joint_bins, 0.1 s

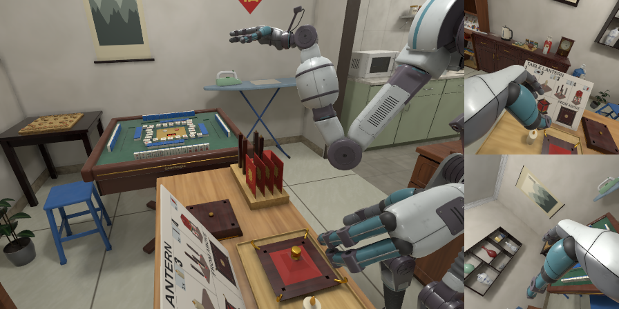R joints 42 3 38 136 -2 -71 68, 593 -559 563, 99 0 -10, 1 -100 10, 119, tips 21 -14 152, 30 130 154, 6 130 155. L joints 22 39 -11 130 26 -65 80, 644 199 285, 40 -62 -67, -87 -48 -7, 59, tips 22 -18 153, 30 -97 155, 6 -97 154. Torso joints 539. Camera 888 447 576, -22 -87 -44, -97 26 -3

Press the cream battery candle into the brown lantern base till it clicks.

128 128 128 128 128 128 128 255 128 128 128 128 128 128 128 128 128 127 124 123 126 115 117 131 111 128 135 129 128 122 129 128 124 129 128
